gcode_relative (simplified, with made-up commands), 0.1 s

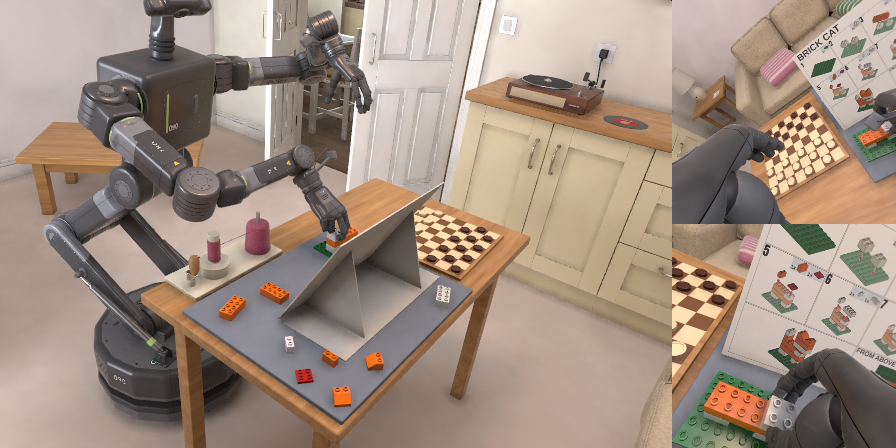R 569 35 76, 9 22 -97, 92 -38 0, 25, tips 13 25 124, 24 64 126, 6 66 125, -10 43 56, -22 42 51. L 470 253 359, 0 0 -100, -99 17 0, 96, tips 15 12 123, 21 -106 124, 4 -106 125, -13 -107 122, -28 -104 102. Base. Camera 1028 -1103 785, -33 81 -49, 91 42 8

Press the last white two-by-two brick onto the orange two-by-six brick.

T1 G91 G1 X0.1 Y0.0 Z3.1 A0.0 B0.0 C0.0 S11.3
T1 M100 (thumb) -3.6 -22.2 9.7
T1 M100 (index) 2.4 12.9 4.8
T1 M100 (middle) 0.5 9.9 4.1
